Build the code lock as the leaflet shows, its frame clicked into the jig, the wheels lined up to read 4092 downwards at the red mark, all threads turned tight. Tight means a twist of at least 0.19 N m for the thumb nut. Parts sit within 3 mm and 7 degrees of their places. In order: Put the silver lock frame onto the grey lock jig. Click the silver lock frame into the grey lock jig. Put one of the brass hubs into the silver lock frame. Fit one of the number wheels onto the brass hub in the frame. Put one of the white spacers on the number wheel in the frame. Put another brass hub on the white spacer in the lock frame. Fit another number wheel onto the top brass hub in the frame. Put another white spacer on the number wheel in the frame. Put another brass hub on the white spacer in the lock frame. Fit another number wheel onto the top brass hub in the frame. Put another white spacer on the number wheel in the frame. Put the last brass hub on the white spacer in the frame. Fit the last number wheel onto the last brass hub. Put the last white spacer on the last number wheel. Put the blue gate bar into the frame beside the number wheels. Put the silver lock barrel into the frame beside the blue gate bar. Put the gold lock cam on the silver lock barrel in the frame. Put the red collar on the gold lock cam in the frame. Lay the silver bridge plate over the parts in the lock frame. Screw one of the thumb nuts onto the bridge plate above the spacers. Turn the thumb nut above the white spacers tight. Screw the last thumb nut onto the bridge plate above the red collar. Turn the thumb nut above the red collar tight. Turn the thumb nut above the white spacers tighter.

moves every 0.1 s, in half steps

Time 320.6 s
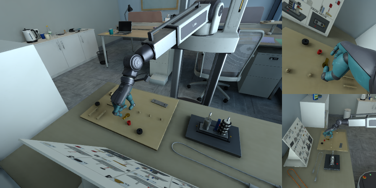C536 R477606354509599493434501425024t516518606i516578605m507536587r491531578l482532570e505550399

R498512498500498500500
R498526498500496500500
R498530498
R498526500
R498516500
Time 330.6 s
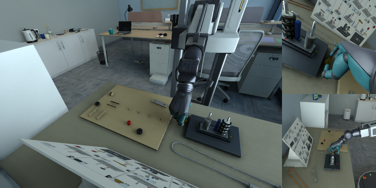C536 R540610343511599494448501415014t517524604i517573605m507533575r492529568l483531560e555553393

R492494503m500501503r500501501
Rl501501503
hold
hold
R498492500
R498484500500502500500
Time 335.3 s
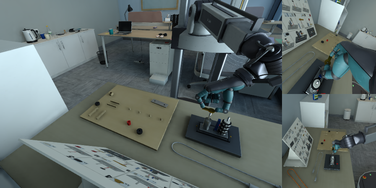C536 R556585333477593473407487535014t517524605i517572605m507534578r492529570l482531563e594538365

hold
R498500500500500498500i500497499
hold
hold
R496504500500502496500
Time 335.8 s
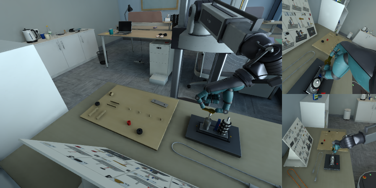C536 R556585333478594473407488535014t517524605i517572605m507534578r492529570l482531563e594538365

R496506498499502492500
R498506498
R498506500500500496500
R498506500
hold
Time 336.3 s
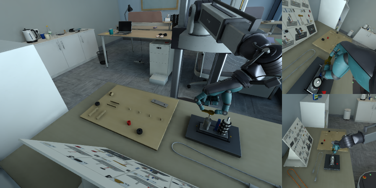C536 R556587333481594473407492536014t517524604i517572605m507534578r492529570l482531563e593538364

R498502500
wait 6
R496500500
hold
hold
hold
R498506500
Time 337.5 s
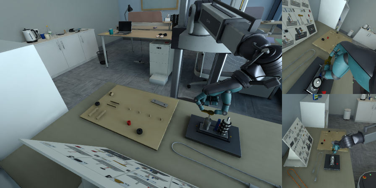C536 R556587333481594473407492536014t517524604i517572605m507534578r492529570l482531563e592539364

R498512500500498500500
R498512500
R498510500500498500500
R498508500
hold
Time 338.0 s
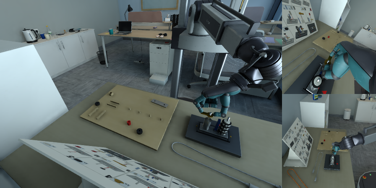C536 R556590333481594473406491534014t517524604i517572605m507534578r492529570l482531563e593541365

R496502500
hold
hold
hold
R498510500
R498518500t500502499
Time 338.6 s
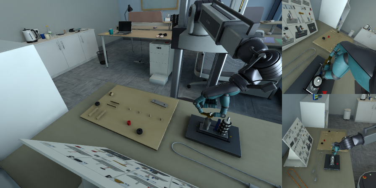C536 R556591333481594473406492534014t517524604i517572605m507534578r492529570l482531563e592542365

R498512500t500501500i500499500r500500499
R498504500t500499500i500501500r499500500l500501500
Rr499500500l499500500
Ri500502500r500500499l500499500
Rt500497501i500503500m500501504r500501503l501500504
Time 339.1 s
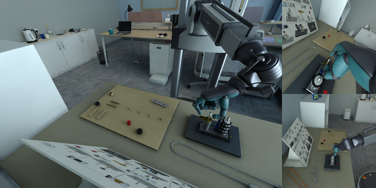C536 R556593333481594473406492534015t517523604i517573605m507534578r491529570l481531562e592543365

Rm500502506
Rm499502507l501501504
Rr500501503l500501504
Rm500501503r500501503
Rm500501502
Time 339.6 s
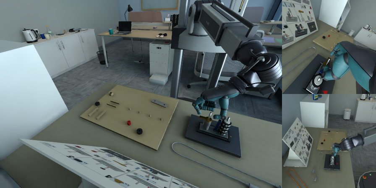C536 R556593333481594473406492534020t517520605i517576605m506536585r491531576l482531568e592543365

Rr500500502l500501502
Rl500501502
Rl500501502
hold
hold
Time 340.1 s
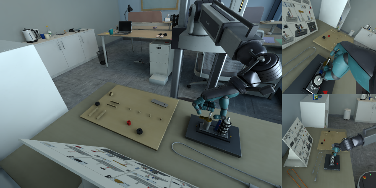C536 R556593333481594473406492534021t517520605i517576605m506536586r491531578l482532570e592543365

hold
hold
R498484500
R496464500
R492448501
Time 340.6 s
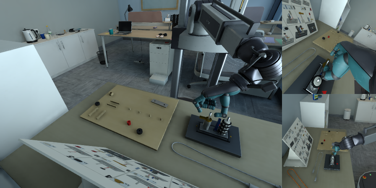C536 R556589333482594473406492534021t517520605i517576605m506536586r491531578l482532570e592540365

R482444501502496500500t500501499i500498500
R454466504504490498500t500504498i500495500
R422496508506484498500
R397518512508478497500t500505499i500495500
R381530515508474495500t501504500i501495500
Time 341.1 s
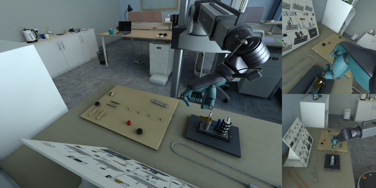C536 R544582334486596475404492525015t517524604i517572605m506536586r491531578l482532570e578534369

R375536516508472495500t500501500i500499500
R375538516508474497500t500502500i500497499m500499498r500500498l501500499
R375538516508474497500t500500501i500499500m500500501r499500500l501500501
R375538516510472497500t500499500m500500501r499500500
R377538516510472497500t500502499i500496499m500500499r500500499l501500500
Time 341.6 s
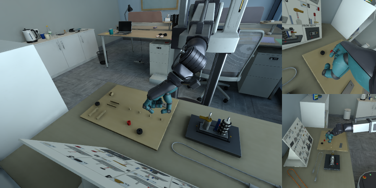C536 R508593339497598482400496496010t517527604i518568605m506536586r491531578l482532570e547541375

R377538516508474495500t500500499i500499500m500501500r501500500l500500501
R389534515508476497500t500503499i500497499m500500499r501500498l501500500
R405532511506480498500t501500501i500501501m500500501r500499500
R440532507504488500500m500500501r499500500l500501501
R474532504
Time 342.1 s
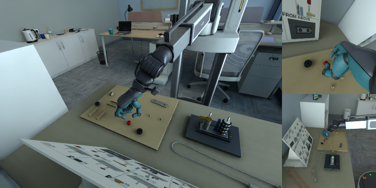C536 R482603343503599489403501476008t518528604i518566605m506536586r491531578l482532570e520547379

R492520501i500501500
R498506500500500500500r500500499
Rl501500500
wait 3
R500502498
hold
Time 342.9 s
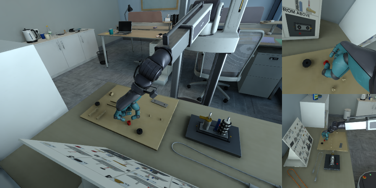C536 R481605343503599489403500476009t518528604i518567605m506536587r491532578l482532570e519550379

R500500498
hold
R500500500
hold
R498506500500494500500
R498514500498486500500
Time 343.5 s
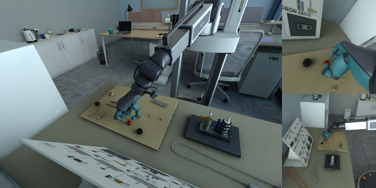C536 R481606343503599489403500474009t518528604i518567605m506536587r491532578l482532570e519550379

R500524500498484500500
R500530500
R498524500
R498512500
hold
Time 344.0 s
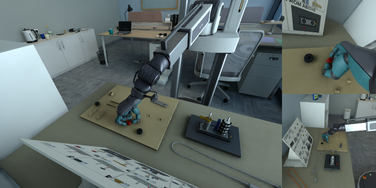C536 R481612343504599488405500468009t518528604i518567605m506536587r491532578l482532570e518555381

hold
Rt499504500i500497500
Rt499505499i500495499
hold
Rt500503500i501495499
Ri501495499
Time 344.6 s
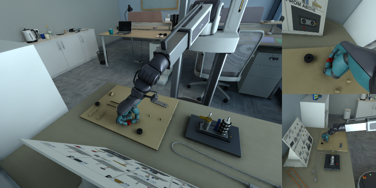C536 R481611343504599488405500468001t517533604i518562604m506536587r491532578l482532570e518555381

hold
Rt500498500i500499500
Rt500501498i500498499m500499498r500499498l501500499
Rt501504497i501497498m500498496r500499496l502499496
Rm500498496
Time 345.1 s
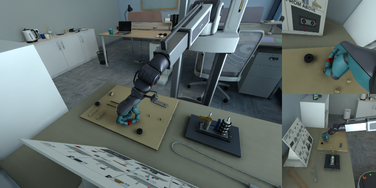C536 R481611343504599488405500468000t517533603i519560604m506535585r491531577l482532569e518555381

Rt501505499i501495498m500498496r500499496l502499496
Rt500504499m500498496r500499496l501499496
Rm500498496r500499496l501499496
Rm500499496r500499496l501499496
Rm500499496r500499496l501500496
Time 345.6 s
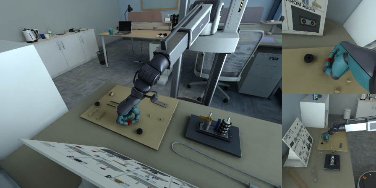C536 R481611343504599488405500468000t518534604i519560605m506532579r491530572l483530562e518555381

R500496500i501494497m500499496r500499496
R500488500m500499496r500499496l501500498
R500484500m500499496r500499496l500500498
R502482498
R510482497502498500500m500500497r500500496l500501499
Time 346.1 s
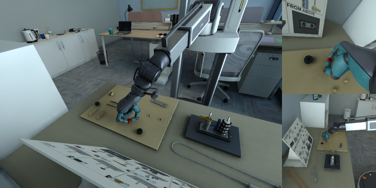C536 R482608343504599489405500468000t518535604i519560605m507531573r492528567l483530558e519552381

R520482496502496500500
R542478493500492498500
R569474489500486498500m500501498r500500497l501500500
R595470487500480498500
R611466483500478498500
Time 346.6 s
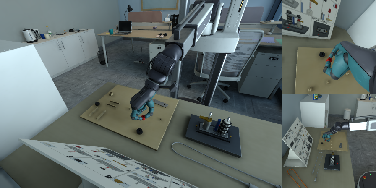C536 R500601340506599490410501456000t518535604i519560605m507532570r492528565l483531556e531546382

R615464483500478498500
R619462481500478498500
R617462481500476498500
R617462481500476496500
R617464483502476496500
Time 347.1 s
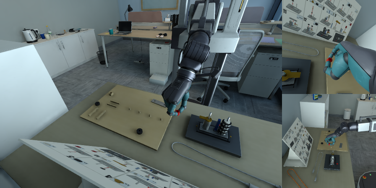C536 R533590336509599491422501438000t518535604i519560605m507532570r492528565l483531556e554537383

R617464483502476498500
R609466484500478498500
R593472485500482496500
R565484489500488496500
R534504493500492498500
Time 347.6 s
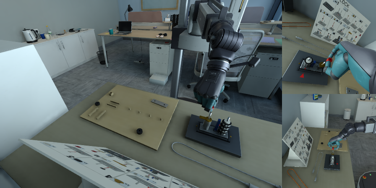C536 R558583332510599493432502426000t518535604i519560605m507532570r492528565l483531556e573530383

R510514495500496498500
hold
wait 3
R498500500
hold
R496500500
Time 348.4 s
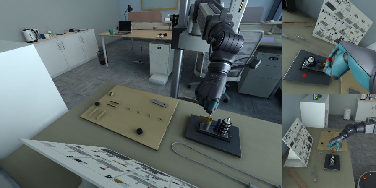C536 R558585332511599494433503426000t518535604i519560605m507532570r492528565l483531556e573531383

hold
hold
hold
R498502500502500500500
R498506500504500500500
R498508500
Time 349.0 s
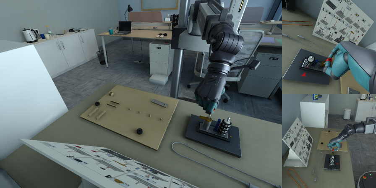C536 R558586332511599495433504426000t518535604i519560605m507532570r492528565l483531556e573532382

R498506498
R498504498
R498504500
hold
R498502500
hold
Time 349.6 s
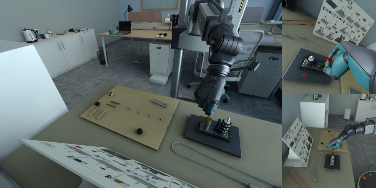C536 R558587332511599495433504426000t518535604i519560605m507532570r492528565l483531556e573533382

hold
R498506500
R498512500
R498512498
R498510498
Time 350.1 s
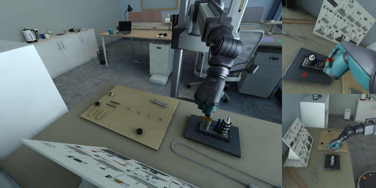C536 R558589332511599495433504426000t518535604i519560605m507532570r492528565l483531556e573534382

R498508500
R498506500
hold
hold
hold
R498508500t500504497i501493496r500501498
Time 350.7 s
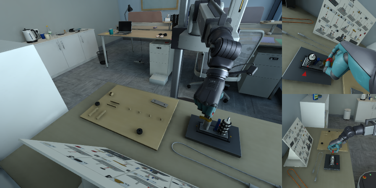C536 R558590332511599495433504426000t518535604i519560605m507532570r492528565l483531556e573535382

R498516500
R498520500t499505497
R498518500t500504498i501495497r500500499l500500501
Rt500501499i500498499l500500501
R498502498t501500500i500501500r500499500l501500500
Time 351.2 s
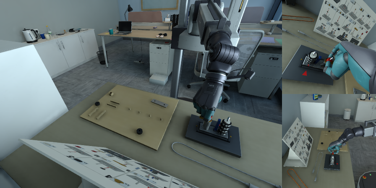C536 R558594332511599495433504426000t518535604i519560604m507532570r492529564l483531556e573539382

Rt500499500l501500500
Rt500498500i500501500
R498500500t500498500
Rt500496501i500503500r500501500
Rt500494500i499507501m500501505r500500503l500500505
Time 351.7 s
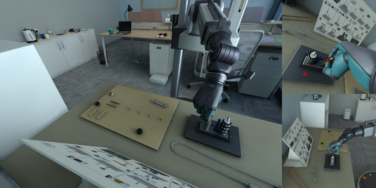C536 R558594332511599495433504426000t518532605i519562605m507532570r492528565l484531556e573539382

Ri499505500m500502509r499502506l499500505
Rt499498499i499503500m500502509r499502506l499501510
Rm500503509r499501505l499501506
Rm500502507r500501503
Rm500501506r500501503l500501502
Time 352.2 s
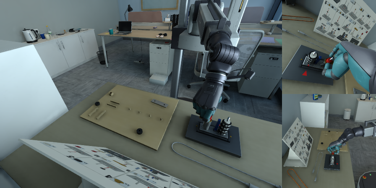C536 R558594332511599495433504426009t517528604i518568605m507535582r491530573l482531565e573539382

Rm500501505r500501503l500501502
Rm500501502r500501503l500501502
R498498500m500501502r500501503l500501505
R498486500
R498470498
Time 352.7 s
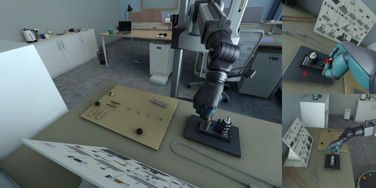C536 R558592332511599495433504426009t517528604i518568605m507536586r492532578l482532570e573538382

R498450498
R498436500
R498444500
R498462500
R498480498
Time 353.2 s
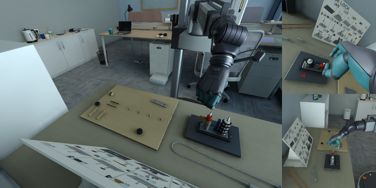C536 R558579332511599495433504426009t517528604i518568605m507536587r492532578l482532570e573527382

hold
hold
hold
B496500500
B484500500
B472500500
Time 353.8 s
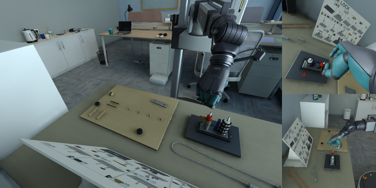C536 R559579333511599495433504426009t517528604i518568605m507536587r492532578l482532570e574526385

B468499500
B475499500
hold
hold
hold
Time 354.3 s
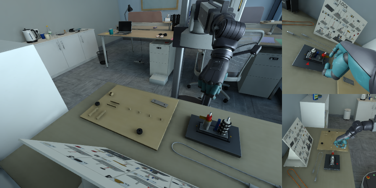C536 R564578344511599495433504426009t517528604i518568605m507536587r492532578l482532570e578526393

hold
R500496506
hold
hold
R494492502t500499500
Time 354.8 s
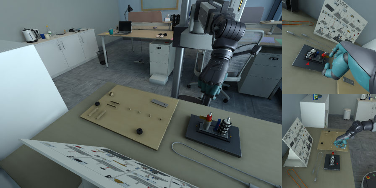C536 R564578344511599495433504426009t517528604i518568605m507536587r492532578l482532570e579526394

R487488507t500496500i499504500
R462504523500498502500t500495500i499505500
R437528541502496504500
R422544554502494506500
R412550559503494508500
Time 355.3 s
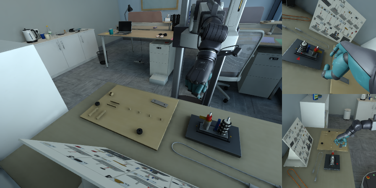C536 R552583352509600497435503424016t517523604i517572605m507536587r492532578l482532570e570529401

R408550561503494508500
R408552561502494506500
R408554561504494506500
R410552561505496508500
R418546554503496508500
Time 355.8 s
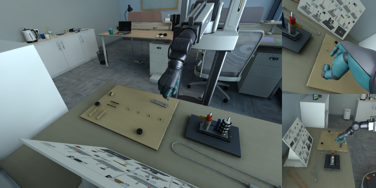C536 R527597369503600500440502420016t517523604i517572605m507536587r492532578l482532570e551541415

R433540545502496506500
R460538527502498504500
R483532511
R494518500
R498506498
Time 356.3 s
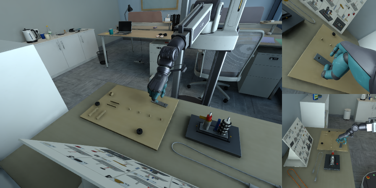C536 R517606376501600500442501419016t517523604i517572605m507536587r492532578l482532570e544548420

hold
R500500500
hold
hold
R500514500
R500526500
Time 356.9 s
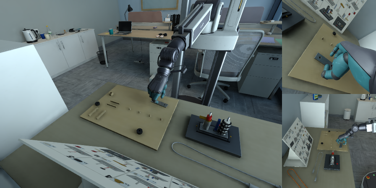C536 R518608376501600501441501419016t517523604i517572605m507536587r492532578l482532570e544549420

R500528498
R498524498
R498516500
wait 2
Rt500501500i500499501
Rt500505500i500496501
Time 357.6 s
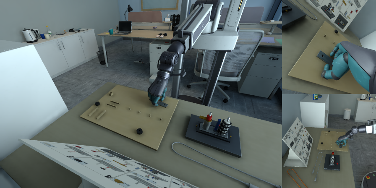C536 R518612376500600500441501419016t517523604i517572605m507536587r492532578l482532570e544553419

hold
Ri500495500
Rt500502500i501495500
Rt500502500i501495500
Ri500495500
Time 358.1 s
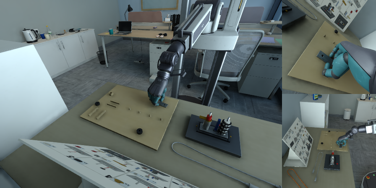C536 R517612376500600500441500419008t517528604i518567605m507536587r492532578l482532570e544553419

Ri500496500
Rt500500499i500499499
Rt500502498i500497498m500499497r500499497l501499498
Rm500498496r500499496l501499496
Rt501504499i501496499m500498496
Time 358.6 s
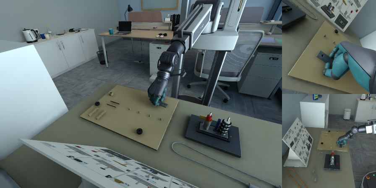C536 R518612376501600500441501419007t517529603i518565604m507536585r492531577l482532569e544553419

Rm500498496r500499496l501499496
Rm500498496r500499496l501499496
Rt500503499m500498496r500499496
Rm500499496r500499496
hold
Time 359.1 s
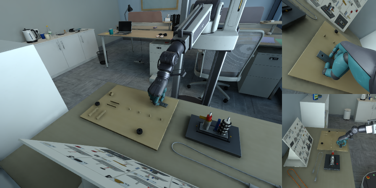C536 R518612376501600500441501419004t518529604i518564604m507533578r492530571l483530563e544553420

Rm500500498r500500496l501501499
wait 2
Rt500504498i500496499m500500497r500500497l501500499
Ri500495499r500499496l501500498
Rm500499496
Ri501495498m500500496r500500496l500500498
hold
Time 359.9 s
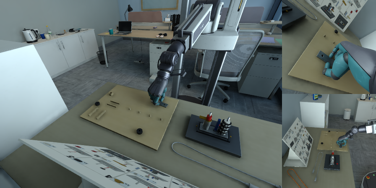C536 R518612376501600500441501419003t517530605i518564604m507532573r492529566l483531558e544553420

R498500498
R498494498
R498488498
R500486500
R500484500
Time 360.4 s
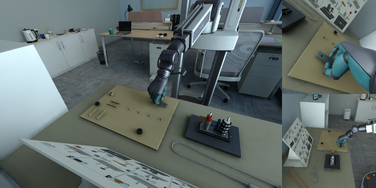C536 R518609376501600501441501419003t518530604i518564604m507533571r492529565l483531557e544551420

R498484498
R498490498
Rm500500499r499499498l501500500
hold
hold
R500492498
